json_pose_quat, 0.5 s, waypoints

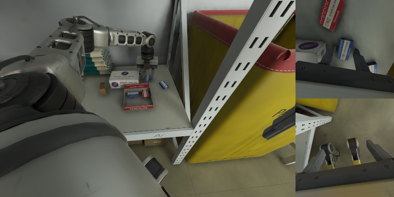R 330 -87 728, 0 0 -100, 0 -100 0, 110. L 478 466 531, 0 0 -100, 66 -76 0, 47. Base. Head 47 46. Camera 95 59 920, 48 51 -72, 73 -69 0
{"right": {"position": [0.330, -0.087, 0.728], "rotation": [0.000, -1.000, 0.000, 0.000], "gripper": 0.110}, "left": {"position": [0.478, 0.466, 0.531], "rotation": [0.000, -0.937, -0.350, 0.001], "gripper": 0.047}, "base": [0.000, 0.000, 0.000], "head": [0.814, 0.799]}

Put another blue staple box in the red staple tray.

{"left": {"position": [0.478, 0.466, 0.528], "gripper": 0.041}}
